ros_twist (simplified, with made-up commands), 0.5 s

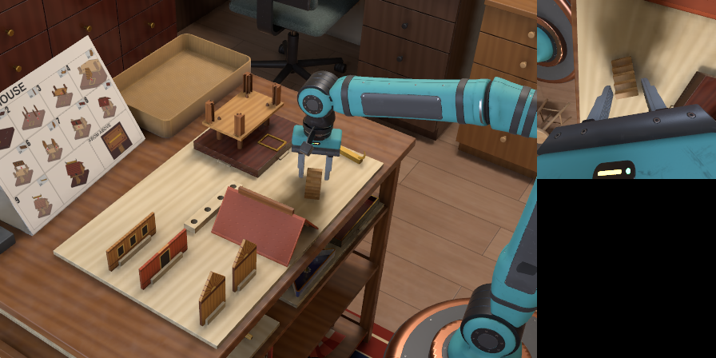R 540 77 920, 0 0 -100, 89 45 0, 50. Base. Camera -159 1347 2116, 42 -64 -64, -83 -56 2

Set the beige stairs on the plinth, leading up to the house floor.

twist: {linear: {x: 0.000, y: 0.001, z: 0.001}, angular: {x: 0.00, y: 0.00, z: 0.00}}
gripper: {position: 0.000}
cmd_vel: {linear: {x: 0.000, y: 0.000}, angular: {z: 0.000}}
